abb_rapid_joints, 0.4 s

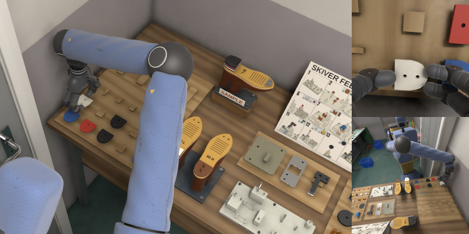R joints 117 -4 -121 86 -59 28 17, 765 198 28, 1 -1 -100, -96 28 -1, 41, tips 0 -32 160, 15 31 160, -15 31 161. Torso joints 499. Base. Camera -167 -329 1384, 58 10 -81, 28 -96 8
MoveAbsJ [116.6,-4.1,-121.5,86.0,-58.7,28.0,16.6], vmax, fine, tool0;
g_MoveTo 41.1;
Set_thumb [0.0,-32.4,159.5];
Set_index [15.2,31.1,160.4];
Set_middle [-15.2,31.3,160.8];
Set_torso [499.4];
Set_base [0.0,0.0,0.0];

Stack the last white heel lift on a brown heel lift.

MoveAbsJ [120.8,-1.6,-120.2,88.9,-60.0,30.8,16.6], vmax, fine, tool0;
g_MoveTo 26.1;
Set_thumb [0.0,-23.5,155.5];
Set_index [15.2,24.1,157.5];
Set_middle [-15.2,23.3,157.8];
